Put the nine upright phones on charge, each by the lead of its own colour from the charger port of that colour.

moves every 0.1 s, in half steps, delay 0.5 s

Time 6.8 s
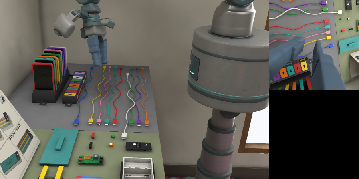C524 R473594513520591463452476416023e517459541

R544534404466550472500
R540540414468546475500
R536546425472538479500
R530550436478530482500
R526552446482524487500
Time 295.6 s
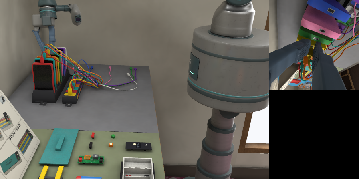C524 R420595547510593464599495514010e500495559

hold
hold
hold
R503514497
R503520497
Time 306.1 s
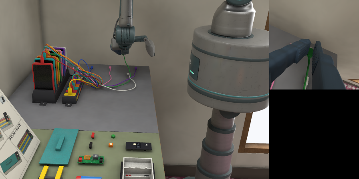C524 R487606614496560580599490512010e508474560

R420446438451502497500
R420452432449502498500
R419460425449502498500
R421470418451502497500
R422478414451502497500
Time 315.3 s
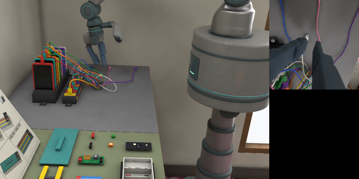C524 R468621592524597499594476474017e509480575

R500518497
R501516499500500500500
R503510497
R501502499
hold
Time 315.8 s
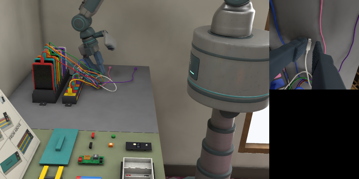C524 R467631591536593498588466468017e503497575

hold
R503500497500500500493
hold
hold
hold
R501498499
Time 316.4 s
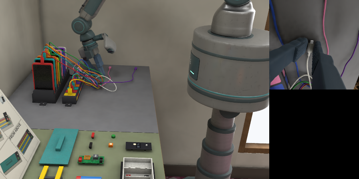C524 R467633591535594498589466468016e502499575

hold
hold
hold
R501496504
R500494511
R502492523501496499500
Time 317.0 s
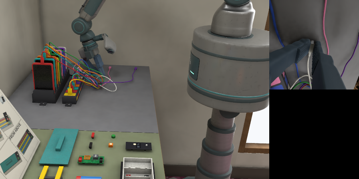C524 R467633591536593498588466469010e502499575

R502494534501488499500
R500496544500482500500
R497496552501478501500
R498496559501474501500
R498498559500474500500
R498498559500474500500
R498498559500474500500
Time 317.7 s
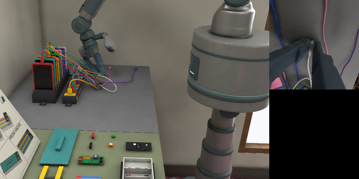C524 R467633597536593500590465473010e503501578

R498496557503474500500
R498498548503478500500
R499498534501484501500
hold
hold
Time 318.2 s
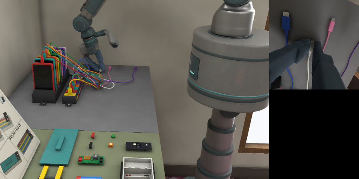C524 R466633610535593507593465492010e504503583

hold
hold
R501496499
hold
R501494499
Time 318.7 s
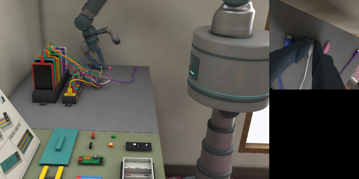C524 R465633621533594512594466507010e505505587

hold
hold
hold
R503498497500500500507
hold
hold
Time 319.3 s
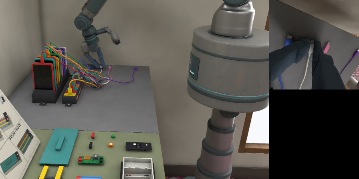C524 R464633621533594513594466507010e505505586

hold
R501494499
R500486500503500500500
R500476500506500500500
R504464502514496503500
R510458505527492508500
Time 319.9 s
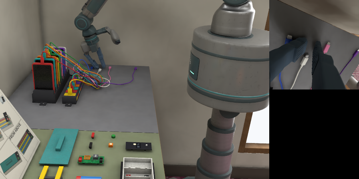C524 R465633621533594513594466507017e505505586

R515466508545488513500
R520480506558486515500
R524490505563484515500
R525492507566484518500
R527492505567482519500
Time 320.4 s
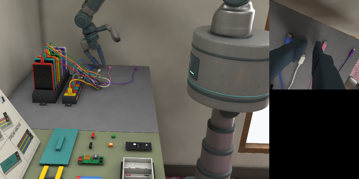C524 R465628622531593520594467506017e506501585

R525490504567482519500
R523490504562484516500
R520488503555486515500
R517490503543490511500
R514492500532492508500
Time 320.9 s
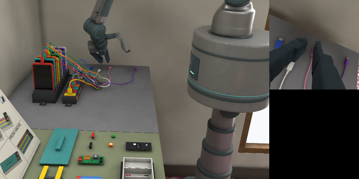C524 R470624624513574566598479504017e504491572

hold
R504496499507498502500
hold
hold
hold
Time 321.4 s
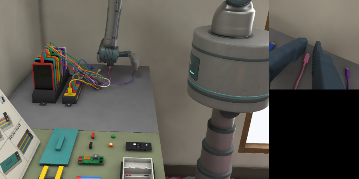C524 R475622626495537593599490509017e498504563

hold
hold
R503498500
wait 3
R503512497500512500500
R504526496500522500500
R503528494500518500500
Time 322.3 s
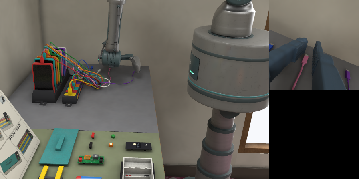C524 R475622626494532594599490510017e498508562

R503520494500510500500
R503514497
R501512499
R503512500
R503512500
hold
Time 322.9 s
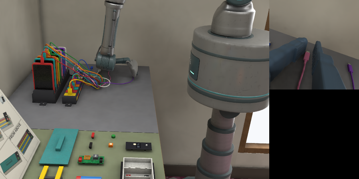C524 R475626625503532595600490500017e497514561

hold
R501502499500500500483
hold
hold
hold
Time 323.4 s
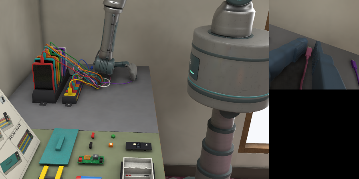C524 R476630625505532595600490498017e497518561

hold
hold
R504472499
R503444497
R495422491496500501500
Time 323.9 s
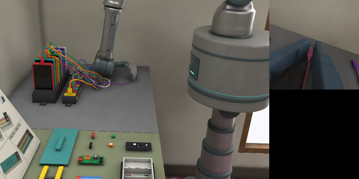C524 R475630625505533594599490498010e497518561

R489420483487500501500
R476418465469500499500
R465420448449500498500
R455420438438502498500
R454420433435500498500
R450420432435500498500
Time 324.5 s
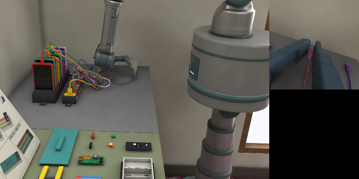C524 R475619624504535594600490499010e498503560

R449420430434500499500
R444426426432500501500
R440434422431500499500
R434444414434500499500
R428456408438500501500
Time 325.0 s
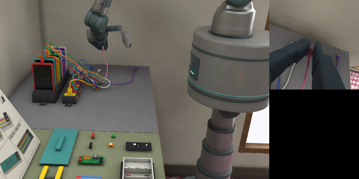C524 R465600610506573569599488504010e511469559

R425470406443500501500
R423482405446500501500
R423492405448498500500
R425498411450498500500
R429506430462500500500
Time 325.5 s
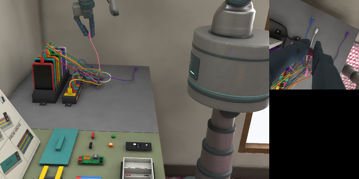C524 R451583590508598519599490510010e518461563

R432510451474502502500
R441516473486502502500
R454516489
R475510496
hold
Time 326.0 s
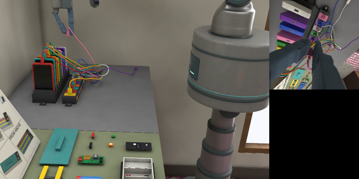C524 R431580567510597476599493515010e508478565

hold
hold
hold
hold
R503498497
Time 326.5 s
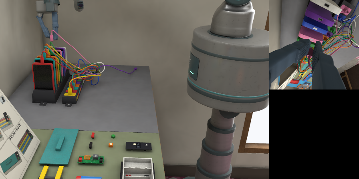C524 R419584562510594467599495515010e502492566

R503498497
hold
R503498497
hold
hold
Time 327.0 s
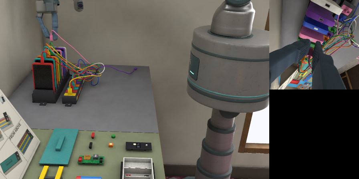C524 R419584562509594467599495514010e502492566

hold
R506514497503500497500
R506532497504500496500
R504536496
R503526497503500500500
R504516499
R504512499
hold
R503504497
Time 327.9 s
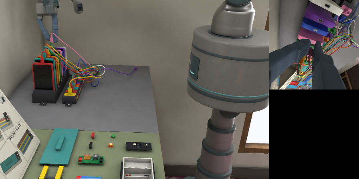C524 R420587562511594469599493514010e501494565

R503504494
R503506492500500500500
hold
hold
R504504496500500500500
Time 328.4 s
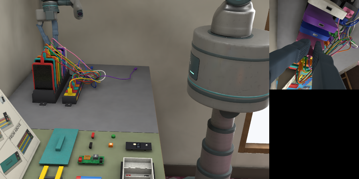C524 R419592562511595470599494514010e500497565

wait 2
R504508496
R504514496
R504518496
R506520497
R506516497
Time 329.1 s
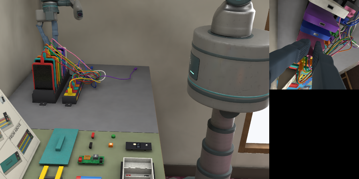C524 R419592561510595469599494514010e500497565

hold
R504510496
R504504496
R504502496
hold
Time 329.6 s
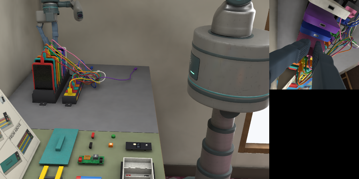C524 R419593561510594468599495514010e500498565

hold
hold
R506502497500500500515
hold
hold
hold
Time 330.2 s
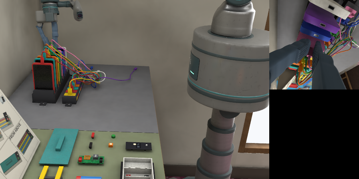C524 R419593561510595469599494514010e500498565

R503494497
R504480499
R504456499
R506430500
R521430511506500500500
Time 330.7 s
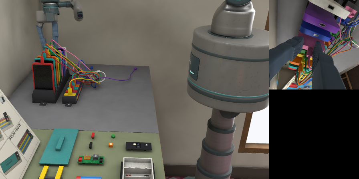C524 R419593561510594469599494514025e500497565

R544446530513498502500
R572474548520496503500
R589500560524496505500
R595516567524496505500
R597522568525496504500
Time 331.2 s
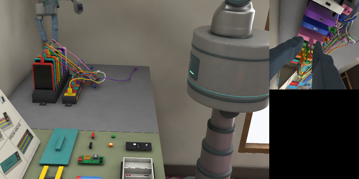C524 R421582562510595470599494514025e503489565

R592526570527494505500
R587532572530494505500
R570536572537494507500
R547538565546492509500
R528538556553490510500
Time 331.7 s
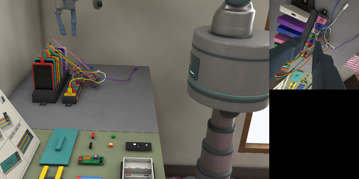C524 R441583578506599489599496516025e515465567

R513536546553490510500
R503534541553492510500
R497532541552492512500
R494536544556490513500
R491538546560490515500
